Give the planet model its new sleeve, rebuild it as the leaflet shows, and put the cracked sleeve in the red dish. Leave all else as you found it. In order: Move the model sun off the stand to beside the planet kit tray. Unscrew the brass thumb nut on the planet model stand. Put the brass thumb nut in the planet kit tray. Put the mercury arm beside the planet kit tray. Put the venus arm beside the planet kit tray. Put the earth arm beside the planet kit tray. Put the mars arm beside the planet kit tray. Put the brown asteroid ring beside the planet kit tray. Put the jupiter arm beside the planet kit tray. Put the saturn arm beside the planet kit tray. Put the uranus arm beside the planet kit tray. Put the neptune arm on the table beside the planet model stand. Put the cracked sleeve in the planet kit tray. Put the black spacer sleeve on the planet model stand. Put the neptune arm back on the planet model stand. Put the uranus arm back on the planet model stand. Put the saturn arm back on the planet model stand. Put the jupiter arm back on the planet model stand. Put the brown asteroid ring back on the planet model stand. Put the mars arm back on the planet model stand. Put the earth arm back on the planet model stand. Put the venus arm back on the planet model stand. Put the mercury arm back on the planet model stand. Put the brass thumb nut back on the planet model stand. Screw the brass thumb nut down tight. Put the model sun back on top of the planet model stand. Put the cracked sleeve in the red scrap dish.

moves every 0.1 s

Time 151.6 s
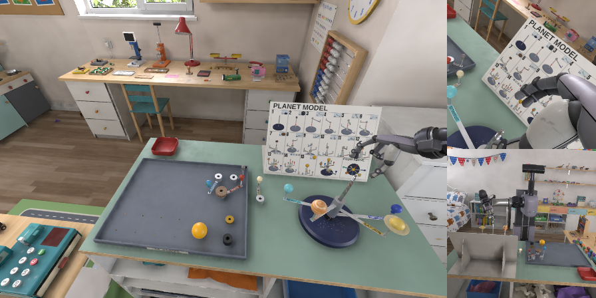C541 R591594335463593494485500599055t512505605i520573606m505573605r492534555e609584247 E492541

hold
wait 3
R498499501
hold
hold
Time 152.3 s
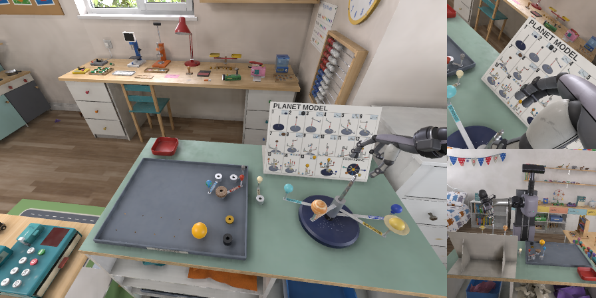C541 R591594335463593494485500599055t512505605i520573606m505573605r492534555e609583247 E492541

hold
R499514500t500504500i500497500m500496500
R499529500t500505500i500496500m500495500
R499543499i500496500m500495500
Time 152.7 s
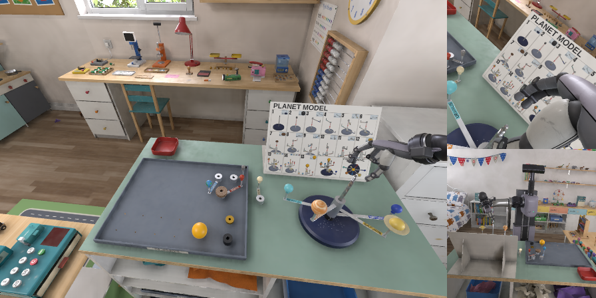C541 R591600335463593494485500599049t512509605i520570606m505570605r492534555e609585246 E492541

R499549499t500504500i500495500m500495500
R499552499t500501500i499500500m500499500
R499553499t501506500i499497500m500497500
R499552499t500502500i500498500
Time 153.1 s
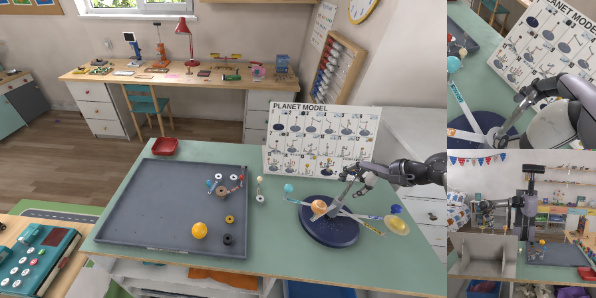C541 R591619335463593494485501599042t513512605i519568606m505567605r492534555e609590242 E492541

R499548499t500505500i500496500m500497500
R499539500t501512498i500492499m500493499r500500498
R499527500t500499500i500499500m501500500r500500501
R499515500t500497500m500502500r500500501
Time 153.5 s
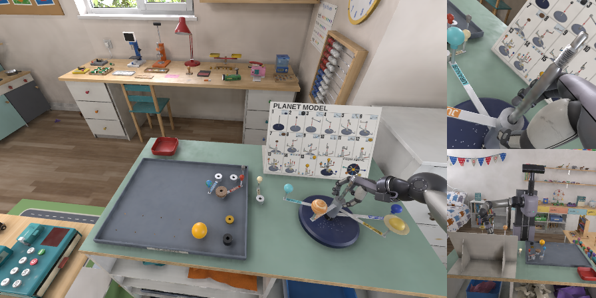C541 R591632335463593494485501599032t513518604i520562605m505563605r492534555e609591241 E492541

Ri500504500
hold
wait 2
Rt500505500i500496500m500496500
Ri500495500
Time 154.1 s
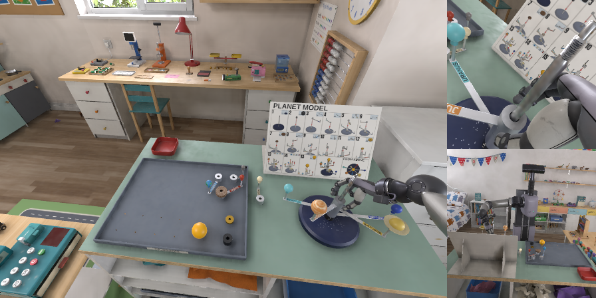C541 R591633335463593494485500599039t513514604i520565605m505565605r492534556e609591241 E492541

Rt500505500m500495500
Rt500504500i500496500m500496500
Rt500504500i500496500m500496500
Rt500504500i500496500m500496500
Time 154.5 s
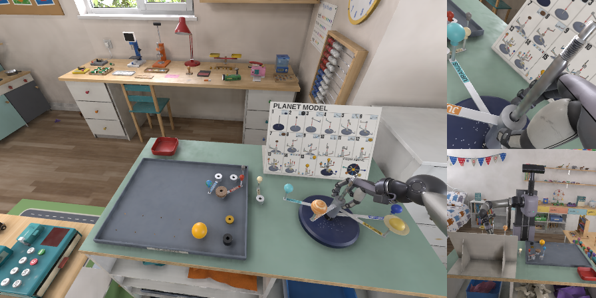C541 R591633335463593494485500599028t513519605i520559605m505560605r492534556e609591241 E492541

Rt500499500i500496500m500496500
Ri500501500m500496500
Rt500505499i500498500m500499500
Rt501516496i499495498m500496498r500500498
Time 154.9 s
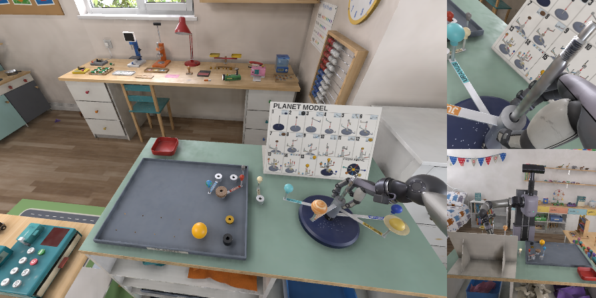C541 R591633335463593494485500599026t513519605i520558605m505557605r492534556e609591241 E492541

Rt502519495i499492498m500495497
Rt501515497i499494499m500495498r500500497
R499497500t501516496i499493498m500494498
R499485500i499492498r500500498
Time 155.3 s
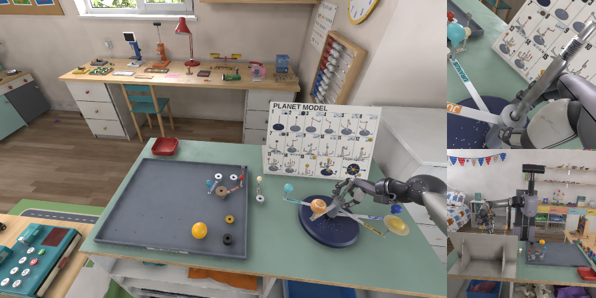C541 R591633335463593494485501599023t512521604i520557605m505557605r492534553e609591241 E492541

R499472501m500493498r500500498
R499460501t502517495i499491498r500500498
R499455501t502520494i499490497m500492497r500500498
R499452501t502522493i499489497m500491497r500500498
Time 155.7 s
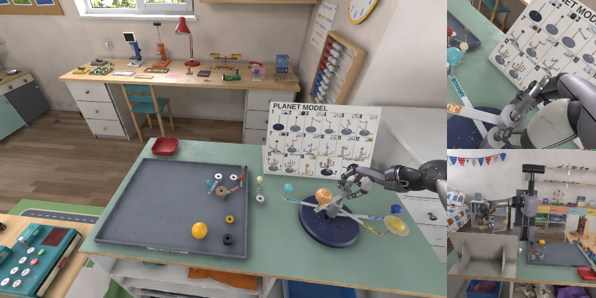C541 R591619335463593494485500599023t512521604i520557605m505557605r492534550e609590241 E492541

R499452501r500500498
R499451501r500500498
R498452501i498490497r500501498
R496451501
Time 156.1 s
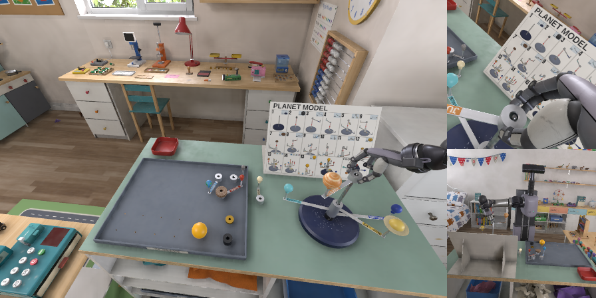C541 R591602335463593494486500599023t512521604i520556605m505556605r492535548e609587244 E492541

R490455500
R470475501
R450500502t503522492r500501499
R435520503
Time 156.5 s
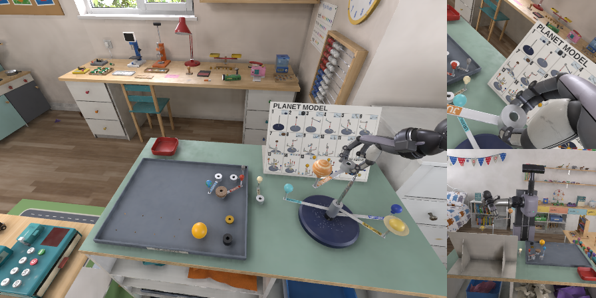C541 R579596336463593494486500599022t512522604i520557605m505557605r492536547e609583247 E492541

R431529504
R430532504
R430533503
R429533503
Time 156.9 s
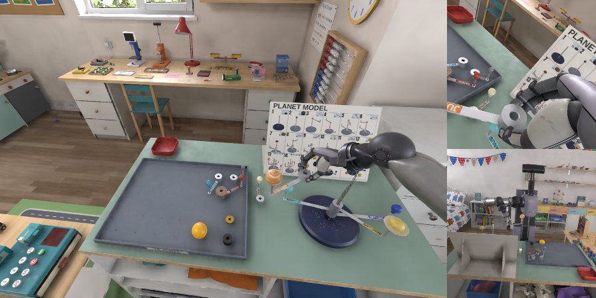C541 R555607337463593494486501599022t513522604i520557605m505557605r492536547e608581250 E492541

R429533503
R429533503
R430533503
R430533503
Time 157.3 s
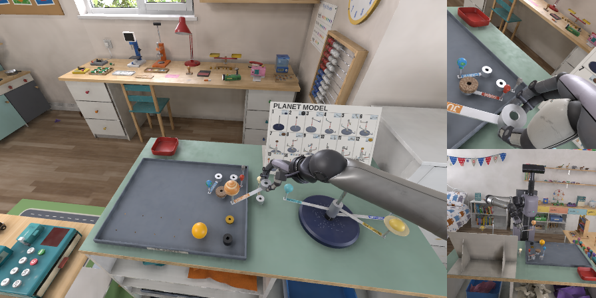C541 R530619338463593494486501599022t513522604i520557605m505557605r492536547e604573263 E492541

R430533503e468482552
R429533503
R430534503
R436538502
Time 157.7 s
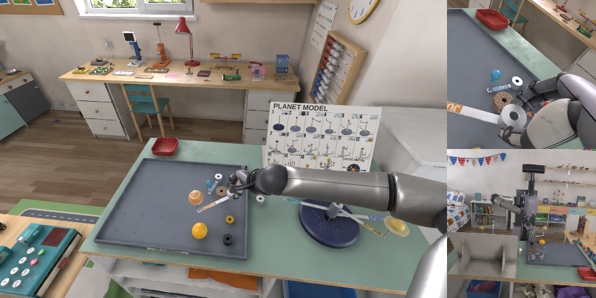C541 R505632339464593494485501599022t513522604i520557605m505557605r492536547e590567282 E492541

R445542502
R462548501
R478550501
R491544500
